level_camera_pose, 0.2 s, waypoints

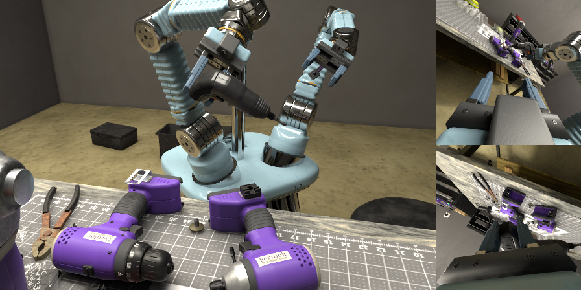R -36 185 672, -45 61 -65, 84 54 -6, 37. L 246 196 888, -50 17 -85, -79 -49 37, 65. Camera 366, 0 40 92, 100 1 0
R491546418455561435584554494037 L562549472450517415421451537065

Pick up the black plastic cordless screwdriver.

R498545419466547419573568508027 L561549471450517415414483548065
